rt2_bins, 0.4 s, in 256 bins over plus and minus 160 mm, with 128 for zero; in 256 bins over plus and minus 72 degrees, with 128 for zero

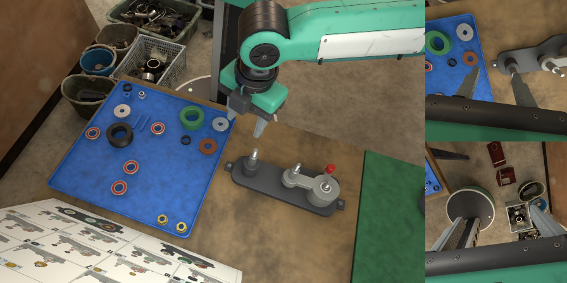R 398 -380 1161, 0 0 -100, 0 -100 0, 110. L 473 238 983, 0 1 -100, 23 97 1, 54. Camera 822 317 1472, -48 -20 -85, -44 89 4

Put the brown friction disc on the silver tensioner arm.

0 128 128 128 128 128 128 0 136 81 79 128 128 89 129
